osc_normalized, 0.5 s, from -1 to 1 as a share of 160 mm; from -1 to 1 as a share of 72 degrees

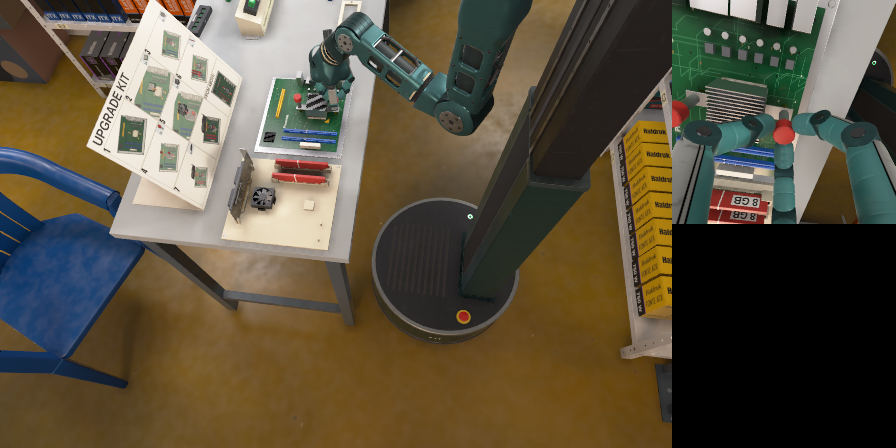R 373 -140 64, 0 0 -100, -96 29 0, 18, tips 0 -18 151, 15 9 151, -15 9 152. Base. Camera 158 593 968, 15 -39 -91, -98 -18 -9

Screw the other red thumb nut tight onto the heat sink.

[-0.007, 0.001, -0.006, 0.004, 0.001, 0.645, 0.76, 0.000, -0.007, 0.001, 0.000, 0.000, 0.000, 0.001, 0.007, -0.003, 0.000, 0.000, 0.000]
